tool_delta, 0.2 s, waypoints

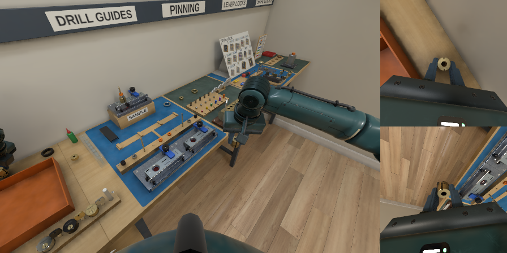R 157 390 372, 2 98 19, -99 0 10, 28. L -709 513 331, -48 88 -1, -1 1 100, 28. Base. Head 0 41. Camera 546, 0 66 75, 100 0 0

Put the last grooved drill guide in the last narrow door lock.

R500500499500500500490 L518500457498497507490 E499499
